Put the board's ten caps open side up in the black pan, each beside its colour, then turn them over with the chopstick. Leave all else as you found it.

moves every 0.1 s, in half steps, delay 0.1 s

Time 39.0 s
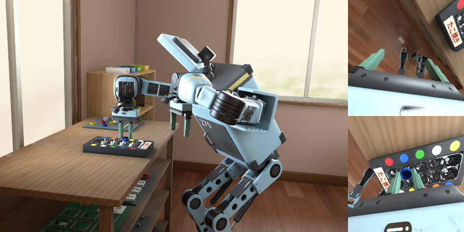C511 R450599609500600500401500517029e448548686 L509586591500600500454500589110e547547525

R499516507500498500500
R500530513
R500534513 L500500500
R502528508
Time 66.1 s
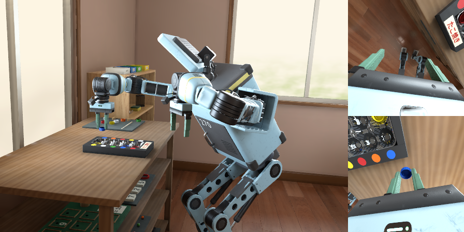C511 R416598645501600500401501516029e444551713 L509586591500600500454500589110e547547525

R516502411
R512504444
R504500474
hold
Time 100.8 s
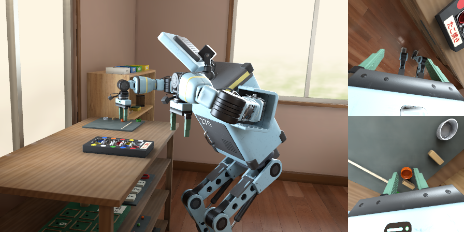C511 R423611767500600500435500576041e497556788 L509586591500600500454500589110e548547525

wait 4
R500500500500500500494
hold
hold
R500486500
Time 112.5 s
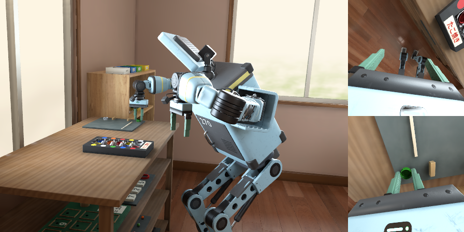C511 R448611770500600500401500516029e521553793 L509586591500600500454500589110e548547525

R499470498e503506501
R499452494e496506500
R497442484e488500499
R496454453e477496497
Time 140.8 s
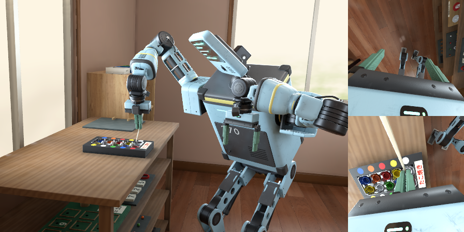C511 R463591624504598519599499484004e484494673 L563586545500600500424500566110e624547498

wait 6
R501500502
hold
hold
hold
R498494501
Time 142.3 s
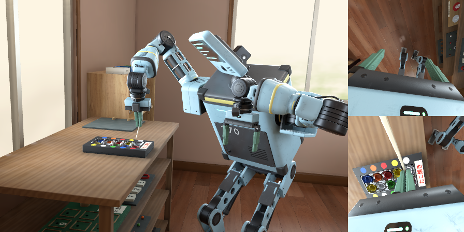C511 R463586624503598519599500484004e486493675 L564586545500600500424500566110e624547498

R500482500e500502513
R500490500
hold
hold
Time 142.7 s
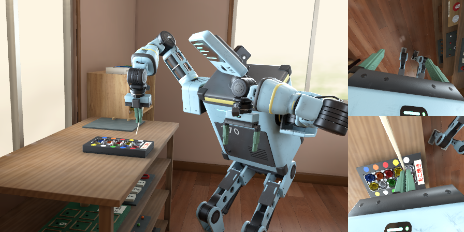C511 R463583624503598519599500484004e486493677 L563586545500600500424500566110e624547498

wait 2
R499500503
R497500503 B501502500
R496500506 B501503500
R496500506 B501504500
R495500509 B502505500
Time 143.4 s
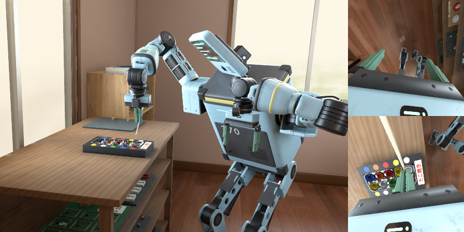C511 R463583624503598519599500484004e487494677 L564586544500600500424500566110e624547497

R494500511 B502506500
R494500511 B503507500
R493500514 B503508500
R491500515 B503508501
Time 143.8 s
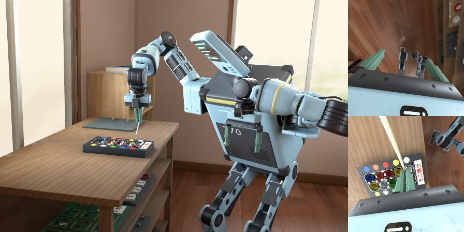C511 R463583624503598519599500484004e488494677 L565586541500600500424500566110e626547494

R490500518 B503509501
R490500520 B504510500
R491500519 B504511500
R490500520 B504512500
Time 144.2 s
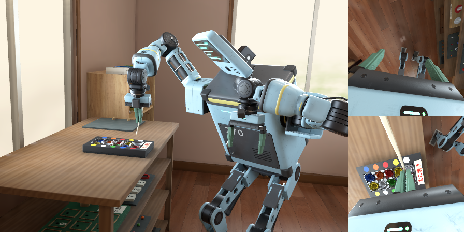C511 R463583624503598519599500484004e491495676 L568586537500600500424500565110e628547490

R488500521 B504512500
R487500524 B505513500
R487500524 B505513501
R487500524 B505514501
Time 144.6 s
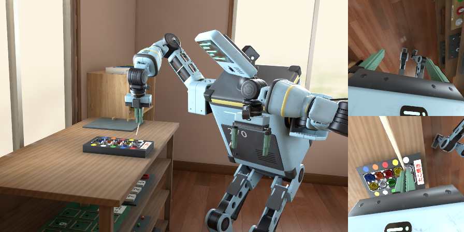C511 R463583624503598519599500484004e494496675 L570586532500600500424500565110e631547485

R486500526 B505515500
R487500528 B506515500
R487500528 B506515500
R484500527 B506515501
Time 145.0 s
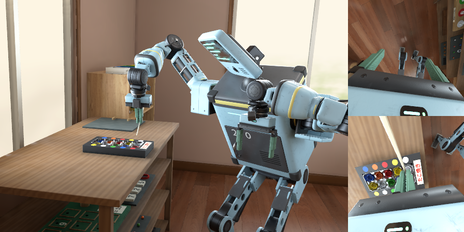C511 R464583624503598519599500485004e498498673 L574586526500600500424500565110e635547479

R484500527 B506516501
R485500529 B506516500
R485500529 B505516500
R485500529 B505516500
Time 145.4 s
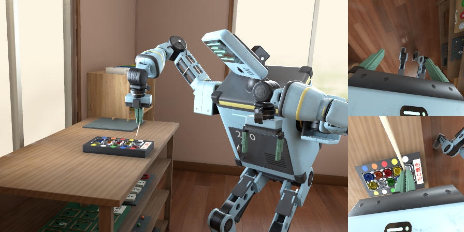C511 R464583623503598519599500485004e503500671 L578586520500600500424500565110e639547472

R486500531 B506516501
R485500529 B506516501
R484500527 B506516500
R485500529 B506515500
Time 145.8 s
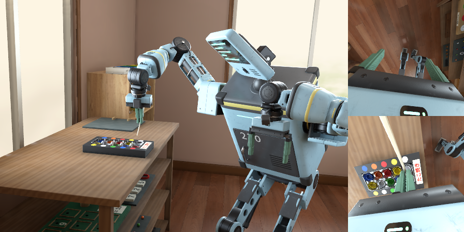C511 R464583623503598519599500485004e507501668 L582586513500600500424500565110e642547466

R485500529 B506515500
R484500527 B505515501
R486500526 B505515501
R488500526 B505514500
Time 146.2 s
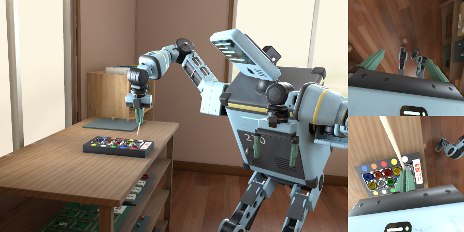C511 R464583623503598519599500485004e512502665 L585586507500600500424500565110e646547460

R487500524 B505514500
R487500524 B505513500
R489500523 B505512501
R488500521 B505512501
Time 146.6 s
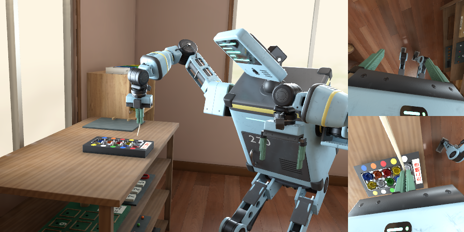C511 R465583623503598519599500485004e515503662 L588586501500600500424500565110e649547454

R488500521 B504511500
R489500518 B504511500
R490500518 B503510500
R491500515 B503509500
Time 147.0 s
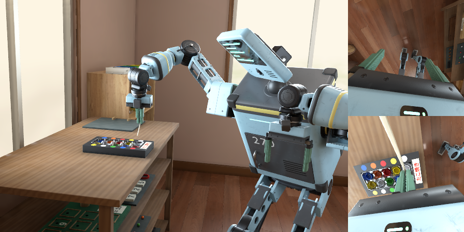C511 R465583622503598519599500485004e518504659 L591586497500600500424500565110e652547450

R491500515 B503508500
R493500514 B503507500
R494500511 B502506500
R495500509 B502505500
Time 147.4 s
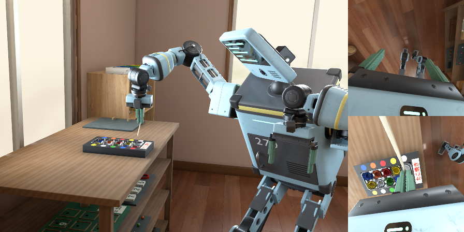C511 R465583622503598519599500485004e520505657 L593586494500600500424500565110e653547447

R495500509 B502504501
R496500506 B501503501
R497500503 B501503500
R499500503
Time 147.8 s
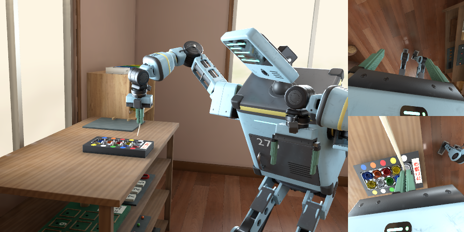C511 R465583622503598519599500485004e521505656 L594586492500600500424500565110e654547445

hold
hold
hold
hold
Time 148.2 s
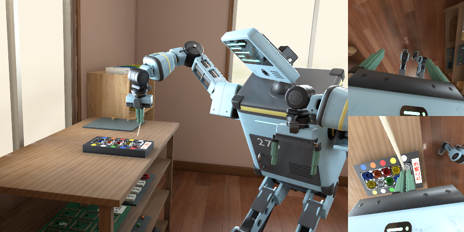C511 R465583622503598519599500485004e521505656 L594586492500600500424500565110e654547445

R498514501
R496530502
R496536502
R497532503
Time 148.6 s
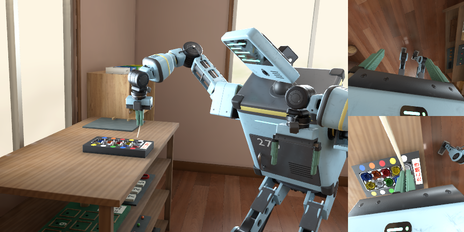C511 R464587622503598519599500485004e519507656 L594586492500600500424500565110e654547445

R499518503
R500506500
hold
hold
R497520499
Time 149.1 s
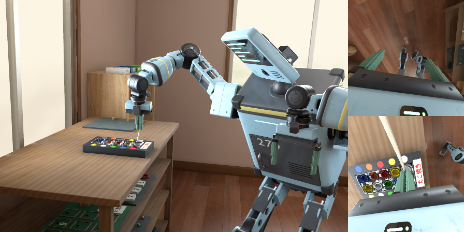C511 R464591623503598519599500485004e518508656 L594586492500600500424500565110e654547445

R497538499
R498538501498500501500
R500526500494500501500
R500518500492500502500
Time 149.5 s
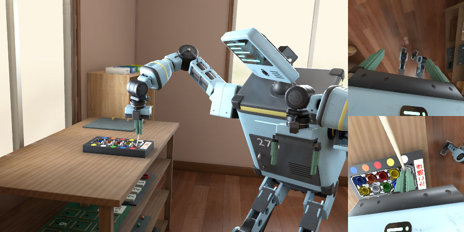C511 R463598622503598518599500485004e516511656 L594586492500600500424500565110e654547445

R499512498492500502500
R500510496487500501500
R499508494482502504500
R498506492486502502500
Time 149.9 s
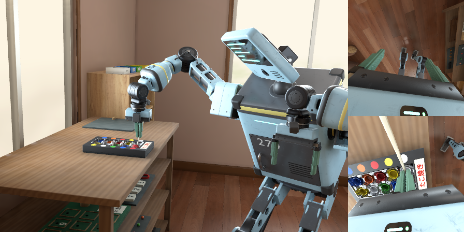C511 R463600622501600510599500485004e518513660 L594586492500600500424500565110e654547445

R499504487494500501500
R499502487500500500500
R498496490506500499500
R499486498516500497500
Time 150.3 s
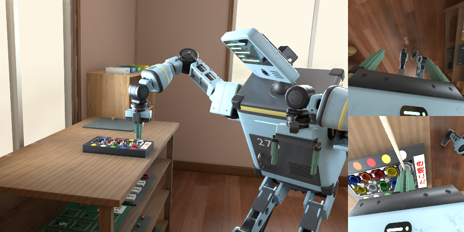C511 R463601620501600506599500484004e516513659 L594586492500600500424500565110e654547445

R501476506524500495500
R501462517525500497500
R502456519525500497500
R499458503525500497500
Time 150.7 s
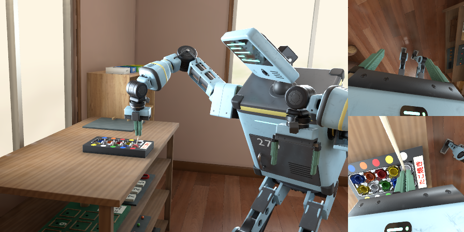C511 R463594622503597523599501484004e515508653 L594586492500600500424500565110e654547445

R494470478526500495500
R491484458524500495500
R492498449519500498500
R495510465513500499500
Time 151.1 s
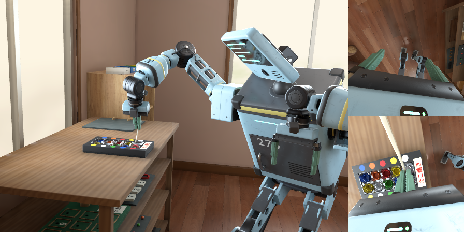C511 R462589616506591540599500484004e508506640 L594586492500600500424500565110e654547445

R498518486
R502512508
R504502522496500500500
R506498528
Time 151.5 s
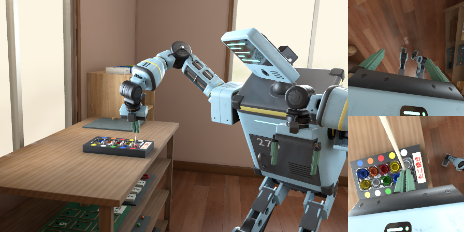C511 R462591614507590543599500484004e507507639 L594586492500600500424500565110e654547445

R504500529
R505506524498500501500
R503510516494500501500
R502510508494500501500
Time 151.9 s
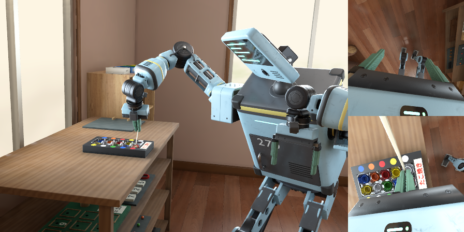C511 R463592619506591541599500484004e510507644 L594586492500600500424500565110e654547445

R500504504494500501500
R495492504487500501500
R488484508481500502500
R468486512479500503500
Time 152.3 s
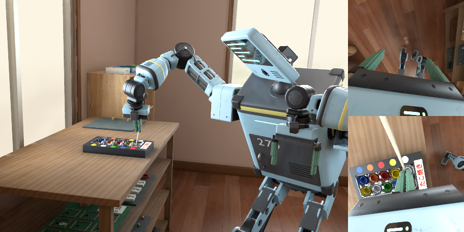C511 R462592621505594533599500484004e512508649 L594586492500600500424500565110e654547445

R448494517482500504500
R453502517486500504500
R468504512490500502500
R485502507
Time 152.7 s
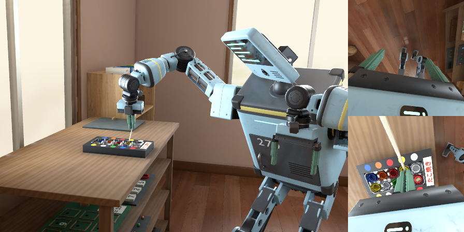C511 R453591624503598521599500484004e512513654 L594586492500600500424500565110e654547445

hold
hold
R501518497
R501536497
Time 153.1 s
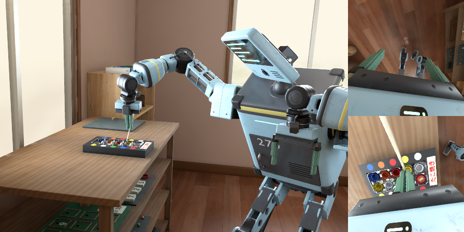C511 R452591625503598520599500484004e511514654 L594586492500600500424500565110e654547445

R502538499496498502500
R502528499494498501500
R501518497494500501500
R499512498492502502500
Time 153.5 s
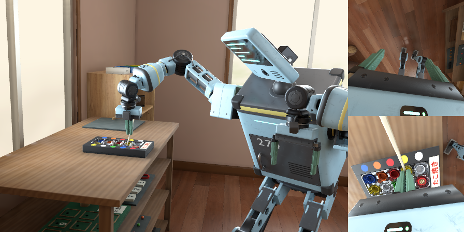C511 R453599624503598517599500485004e510516655 L594586492500600500424500565110e654547445

R498508496486500502500
R499508494481500502500
R498506490486500502500
R499504487494500501500
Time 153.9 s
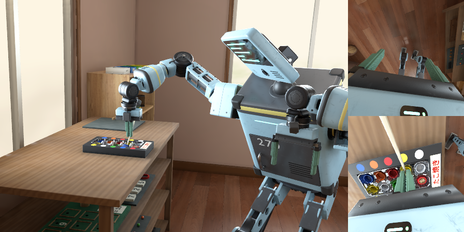C511 R452600623501600507599500484004e512519659 L594586492500600500424500565110e654547445

R499502487500500500500
R498498492506500499500
R500486500517500499500
R501474506525500497500
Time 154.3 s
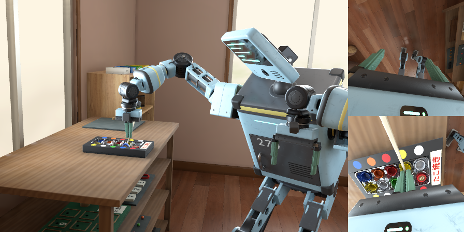C511 R452600621501600509599500485004e510518657 L594586492500600500424500565110e654547445

R500462515524500495500
R502456519524500495500
R499460503525500497500
R495468480527500496500
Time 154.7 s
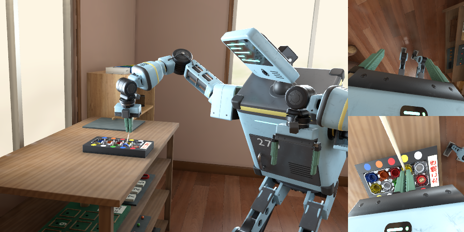C511 R452592624504596527599500485004e508512649 L594586492500600500424500565110e654547445

R491484458524500495500
R492498449519500498500e468490427
R497512464513500499500
R498518486
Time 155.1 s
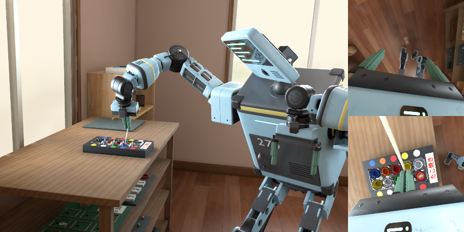C511 R451589615506590543599500485004e502510635 L594586492500600500424500565110e654546445

R502512508
R504502522497500499500
R504498529
R504498529498500501500
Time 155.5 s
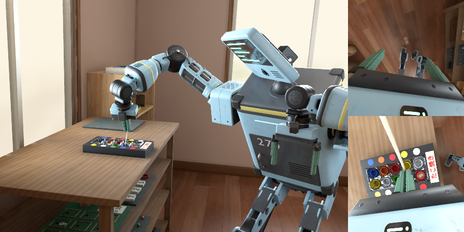C511 R451591617507590543599500485004e503511638 L594586492500600500424500565110e654547445

R504504522496500502500
R503512516494500501500
R502512510494500501500
R501506506492500502500
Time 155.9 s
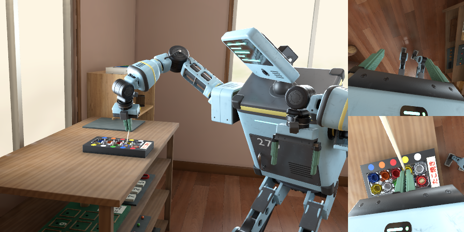C511 R452593622506591540599500485004e505512643 L594586492500600500424500565110e654547445

R495492504487500501500
R489482505481500502500
R468486512479500503500
R448494517482500504500
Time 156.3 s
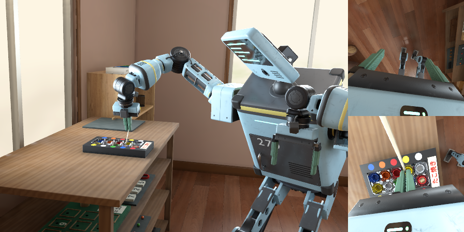C511 R450591623504595529599500485004e507514649 L594586492500600500424500565110e654547445

R452502515486500502500
R468504512490500502500
R486502509
hold
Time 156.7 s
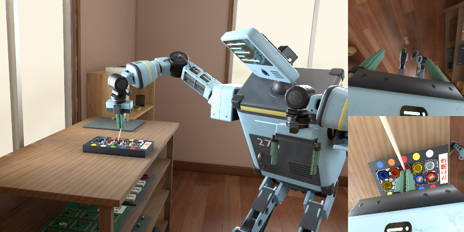C511 R441591627503598520599500485004e505518651 L594586492500600500424500565110e654547445

hold
hold
R500518496
R500536496
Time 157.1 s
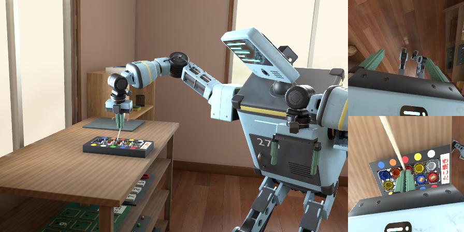C511 R441592626503598520599501485004e505519651 L594586492500600500424500565110e654547445

R501538497
R500530500496500500500
R499518498492500502500
R501510497492500502500
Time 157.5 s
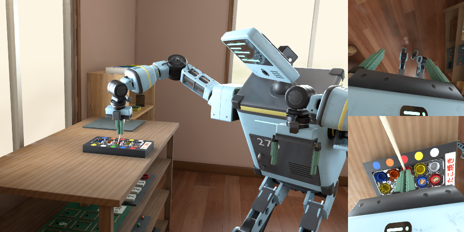C511 R441599626502598517599500485004e504522653 L594586492500600500424500565110e654547445

R500510496487500501500
R499510494481500502500
R498508492486500502500
R499504487492500502500
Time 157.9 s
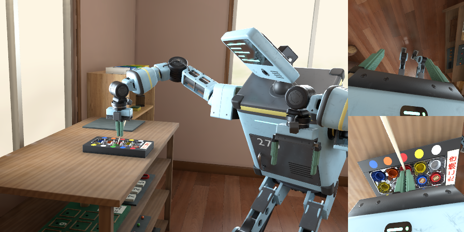C511 R441600625501600507599500485004e505524656 L594586492500600500424500565110e654547445

R499502487500500500500
R498496492508500498500
R500486500516500497500
R501474506522500496500
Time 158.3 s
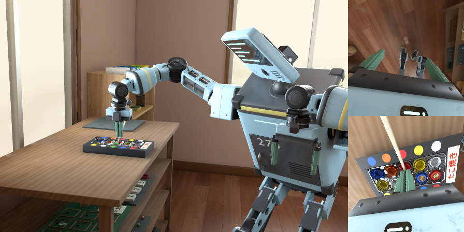C511 R441599623502599512599500485004e504524654 L594586492500600500424500565110e654547445

R500462515525500497500
R502456519525500497500
R499460503525500497500
R495468480527500496500
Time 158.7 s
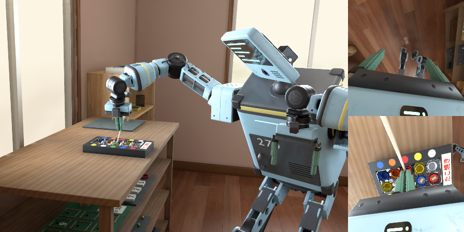C511 R441591625504595530599501485004e502518646 L594586492500600500424500565110e654547445

R491482458524500495500
R492498449518500496500e475488421
R497512464513500499500e480496443
R500518485506500499500
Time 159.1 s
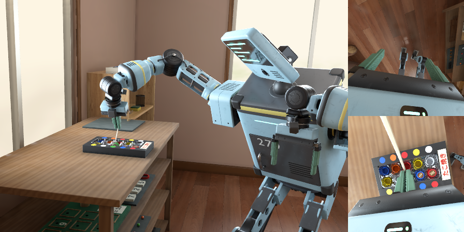C511 R440590616507589544599500485004e497515631 L594586492500600500424500565110e654547445

R502512508500500500500
R502502523496500502500
R504496529
R504498529
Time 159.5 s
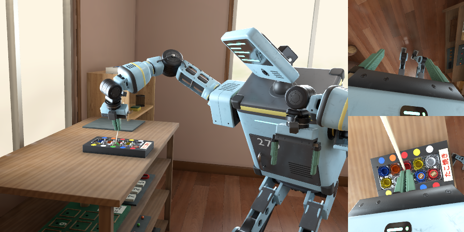C511 R440591620506590544599501485004e498516635 L594586492500600500424500565110e654547445

R504506522496500500500
R503512516493500499500
R502510510494500501500
R500504504494500501500
